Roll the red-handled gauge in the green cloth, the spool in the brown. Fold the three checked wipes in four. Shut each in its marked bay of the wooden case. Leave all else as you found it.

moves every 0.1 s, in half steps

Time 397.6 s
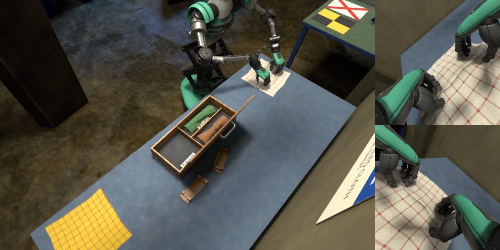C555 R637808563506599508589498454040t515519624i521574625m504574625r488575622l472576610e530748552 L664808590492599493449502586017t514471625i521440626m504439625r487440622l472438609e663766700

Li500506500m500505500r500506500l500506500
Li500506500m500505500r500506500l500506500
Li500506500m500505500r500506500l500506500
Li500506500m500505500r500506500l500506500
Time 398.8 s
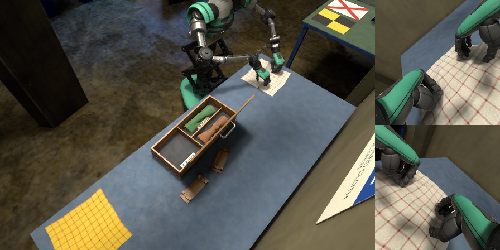C555 R637808563506599508589498454040t515519624i521574625m504574625r488575622l472576610e530748552 L664808590493599493449503586000t513454620i521453624m503449624r487453622l472451609e663766699

Lt506473485
Lt507473485i497521489m502510495
hold
hold
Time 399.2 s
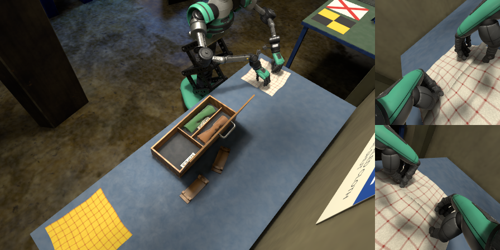C555 R637808563506599508589498454040t515519624i521574625m504574625r488575622l472576610e530748552 L663808590492599493449503586000t512451619i521455624m502450625r487453622l472451609e663766699

Lt507474485m503512495
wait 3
Lt508474485
Lm504512494
hold
Lt508473484
hold
hold
L503504503
L503500503
L501496502
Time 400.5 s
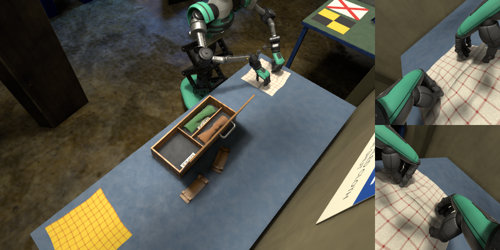C555 R637808563506599508589498454040t515519624i521574625m504574625r488575622l472576610e530748552 L664808590492599493449502586000t512451620i521455624m502450625r487453622l472451609e663766699

L501490502
L500484500
L500482500
L500482500
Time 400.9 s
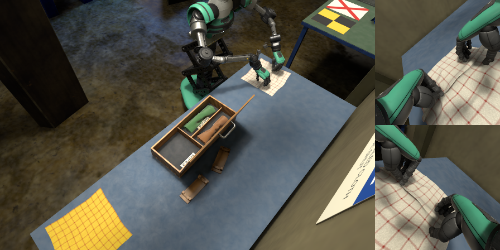C555 R637808563506599508589498454040t515519624i521574625m504574625r488575622l472576610e530748552 L664805590492599493449502586000t512451620i521456624m502450626r487453622l472451609e663766699

L500484500
L500488500
L500490500
hold
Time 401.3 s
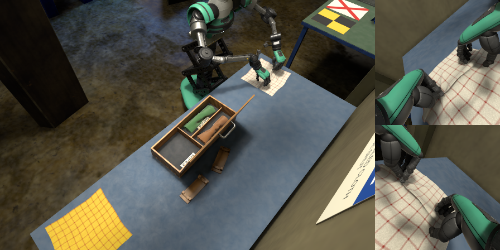C555 R637808563506599508589498454040t515519624i521574625m504574625r488575622l472576610e530748552 L664803590492599493449502586000t512451620i521456624m502450626r487453622l472451609e664765699

hold
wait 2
R500504500499500498500
R500508500
R498510501499500498500
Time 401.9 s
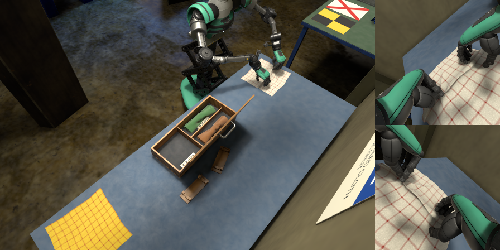C555 R637809563507599508589498454040t515519624i521574625m504574625r488575622l472576610e530748552 L664803590492599493449502586000t512451620i521456624m502450626r487453622l472451609e664765699

R500508503
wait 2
R500506500
Rt501500500
hold
